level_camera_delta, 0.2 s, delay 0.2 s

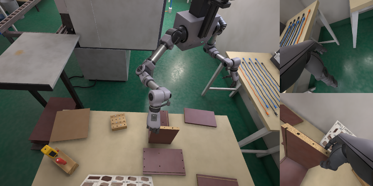R 121 830 362, 0 100 0, -4 0 -100, 21, tips 15 21 125, 23 72 125, 5 43 74, -11 40 66, -27 37 60. L 914 1028 947, -11 98 18, -53 -21 82, 96, tips 15 12 123, 26 -104 125, 5 -106 125, -16 -106 122, -40 -102 103. Base. Camera 1855, 3 79 61, 100 -3 0

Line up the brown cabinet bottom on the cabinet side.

R500500500500500500491t500507500i500496500m500500500r500500500l500501500 L500500500t500500500i500498499m500500500r500500500l500500500 B500500500
